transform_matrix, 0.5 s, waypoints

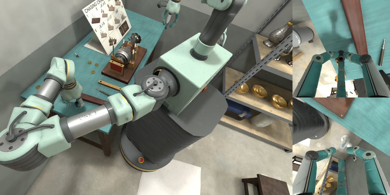R 383 -340 1030, 0 0 -100, 42 -91 0, 33, tips 0 -25 146, 22 12 146, -22 12 146. L 334 379 861, 0 0 -100, 62 -78 0, 14, tips 0 14 146, 13 -8 146, -14 -8 147. Base. Camera -83 478 1522, 27 -50 -83, -71 -68 18
right matrix: 0.906 0.422 -0.001 0.383 0.422 -0.906 -0.001 -0.340 -0.002 0.001 -1.000 1.030; gripper: 0.033; thumb: 0.000 -0.025 0.146; index: 0.022 0.012 0.146; middle: -0.022 0.012 0.146
left matrix: 0.783 0.622 0.002 0.334 0.622 -0.783 0.003 0.379 0.004 -0.001 -1.000 0.861; gripper: 0.014; thumb: 0.000 0.014 0.146; index: 0.013 -0.008 0.146; middle: -0.014 -0.008 0.147
base: 0.000 0.000 0.000

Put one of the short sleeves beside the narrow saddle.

right matrix: 0.906 0.422 -0.001 0.383 0.422 -0.906 -0.001 -0.340 -0.001 0.001 -1.000 1.030; gripper: 0.034; thumb: 0.000 -0.025 0.147; index: 0.022 0.012 0.147
left matrix: 0.894 0.448 -0.002 0.352 0.448 -0.894 0.006 0.291 0.001 -0.006 -1.000 0.928; gripper: 0.000; thumb: 0.000 0.002 0.140; index: -0.003 0.000 0.137; middle: 0.004 0.003 0.136
